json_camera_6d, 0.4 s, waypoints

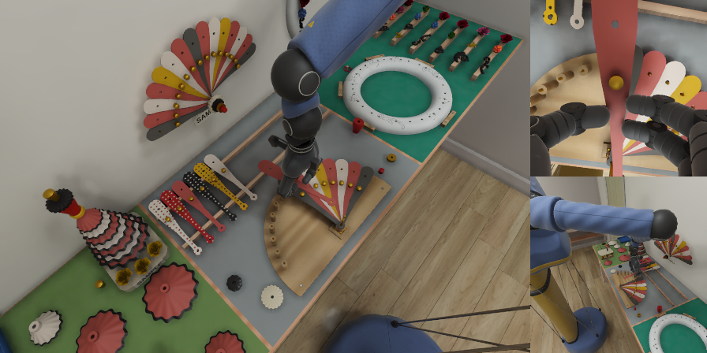R 91 18 810, 6 50 87, 62 -70 36, 13, tips 0 -21 159, 15 16 160, -15 14 160. Base. Camera 1590, -8 -51 -86
{"arm": {"position": [0.091, 0.018, 0.810], "rotation": [-0.784, -0.512, 0.351, 0.617, -0.702, 0.356], "gripper": 0.013, "thumb": [0.000, -0.021, 0.159], "index": [0.015, 0.016, 0.160], "middle": [-0.015, 0.014, 0.160]}, "base": [0.000, 0.000, 0.000]}

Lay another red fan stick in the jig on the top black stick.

{"arm": {"position": [0.129, 0.040, 0.800], "rotation": [-0.796, -0.493, 0.352, 0.602, -0.711, 0.365], "gripper": 0.000, "thumb": [0.000, -0.018, 0.158], "index": [0.015, 0.014, 0.160], "middle": [-0.015, 0.013, 0.160]}, "base": [0.000, 0.000, 0.000]}
